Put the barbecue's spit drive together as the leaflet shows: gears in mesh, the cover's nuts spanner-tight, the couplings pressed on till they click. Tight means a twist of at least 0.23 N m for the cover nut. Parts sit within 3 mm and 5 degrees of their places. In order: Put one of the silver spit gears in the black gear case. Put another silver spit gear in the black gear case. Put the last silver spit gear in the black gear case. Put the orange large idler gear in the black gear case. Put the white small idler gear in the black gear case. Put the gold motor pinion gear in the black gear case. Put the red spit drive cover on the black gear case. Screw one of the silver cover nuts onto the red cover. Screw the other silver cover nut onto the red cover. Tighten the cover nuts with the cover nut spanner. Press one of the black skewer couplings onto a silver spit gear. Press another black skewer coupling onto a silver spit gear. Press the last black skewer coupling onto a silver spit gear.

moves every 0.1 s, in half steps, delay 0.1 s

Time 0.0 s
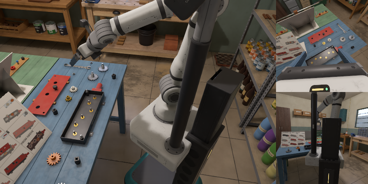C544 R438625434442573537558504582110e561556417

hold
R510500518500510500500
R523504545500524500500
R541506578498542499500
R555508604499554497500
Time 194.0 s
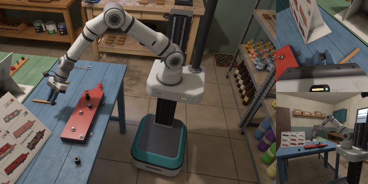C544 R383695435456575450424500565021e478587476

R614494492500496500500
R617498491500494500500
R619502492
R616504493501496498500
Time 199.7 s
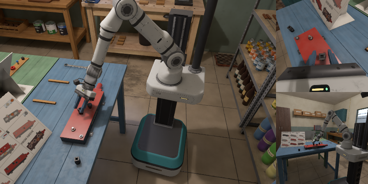C544 R420702426460575447420500560043e490578469

R509478423500468500500
R510494414500462500500
R512506410500462500500
R512510410501462498500
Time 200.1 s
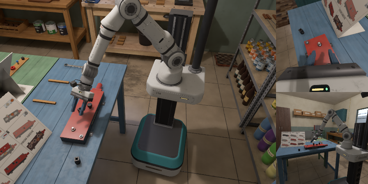C544 R422698411473575440409499541043e489580464

R513510411499462497500
R512510413498462499500
R512508413500462500500
R513508411500460500500
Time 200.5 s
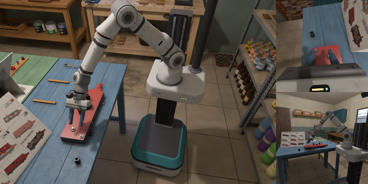C544 R425701393490576435401500516043e485586455

R512508413500460500500
R511510415500462500500
R511508415500464500500
R512508418498464499500
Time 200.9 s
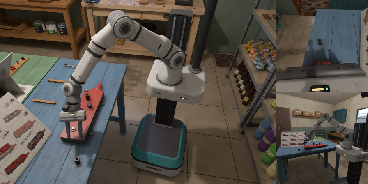C544 R427702375507576436401500489043e482596446

R508518439498472499500
R505528463500482500500
R503524483
hold
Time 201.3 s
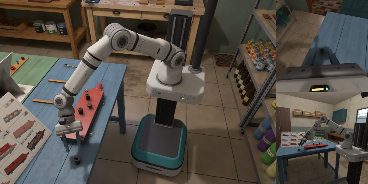C544 R429707364519576438404501472043e479604440

hold
R499500502
hold
hold
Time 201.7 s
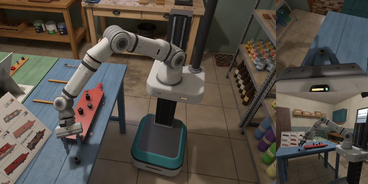C544 R429707364519576438404500472043e479604440

R506514487498500499500
R511528476497498501500
R511540471
R507538478
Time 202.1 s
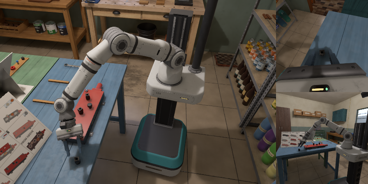C544 R430711361519575437404500471043e478608437

R507536485
R505530489
R502520494
hold
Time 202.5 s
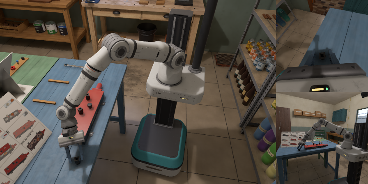C544 R431718358519575437404500471043e477612435

hold
R502498501498500499466
hold
R500500500
